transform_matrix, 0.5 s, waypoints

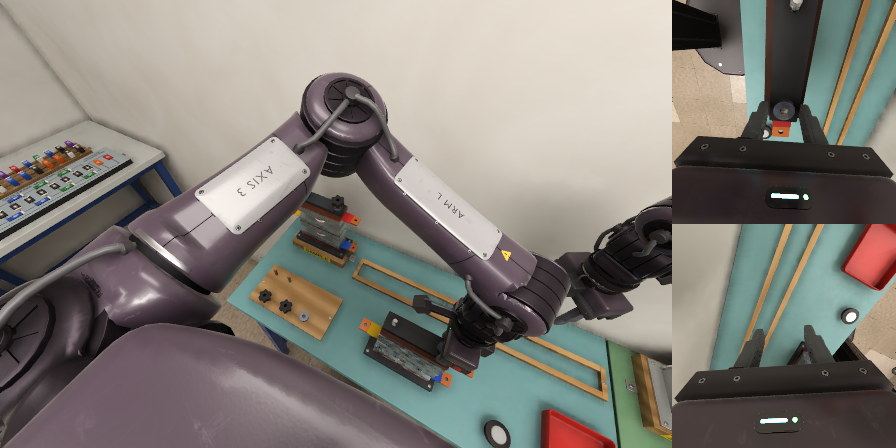R 519 -261 265, 0 0 -100, -87 -50 0, 52. L 348 -97 220, 0 0 -100, 100 0 0, 41. Base. Camera 124 34 780, 56 31 -77, 48 -88 0
right matrix: 0.497 -0.868 0.000 0.519 -0.868 -0.497 0.004 -0.261 -0.003 -0.002 -1.000 0.265; gripper: 0.052
left matrix: 0.000 1.000 0.003 0.348 1.000 0.000 -0.001 -0.097 -0.001 0.003 -1.000 0.220; gripper: 0.041
base: 0.000 0.000 0.000

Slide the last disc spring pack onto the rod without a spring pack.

left matrix: 0.000 1.000 0.003 0.344 1.000 0.000 -0.001 -0.055 -0.001 0.003 -1.000 0.267
